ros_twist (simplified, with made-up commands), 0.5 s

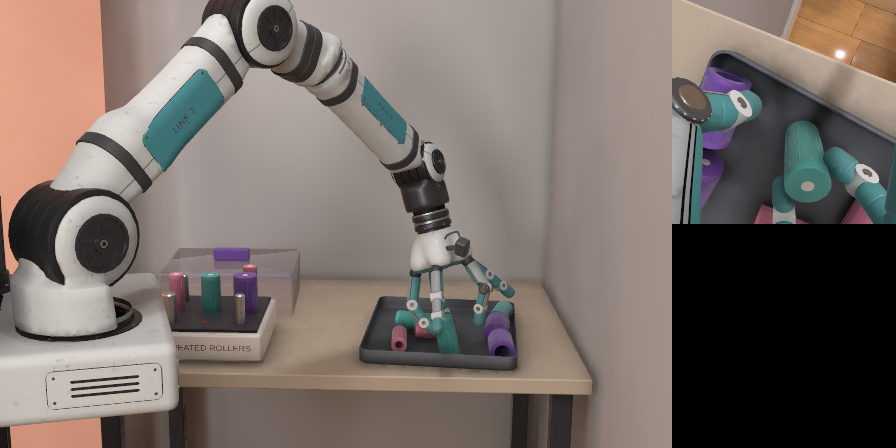R 636 250 70, 20 -25 -95, -59 74 -32, 59, tips 0 -38 147, 111 -36 131, 22 30 146, -22 30 146, -113 -37 129. Base. Camera 84 -1135 554, 24 95 -22, 97 -25 0

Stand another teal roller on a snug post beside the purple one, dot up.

twist: {linear: {x: 0.009, y: -0.009, z: 0.006}, angular: {x: -0.14, y: -0.12, z: 0.00}}
gripper: {position: 0.057}
thumb: {thumb_x: 0.000, thumb_y: 0.000, thumb_z: 0.000}
index: {index_x: 0.000, index_y: 0.000, index_z: 0.000}
middle: {middle_x: -0.001, middle_y: 0.001, middle_z: 0.002}
ring: {ring_x: 0.000, ring_y: 0.000, ring_z: 0.000}
little: {little_x: 0.000, little_y: 0.000, little_z: 0.000}
cmd_vel: {linear: {x: 0.000, y: 0.000}, angular: {z: 0.000}}
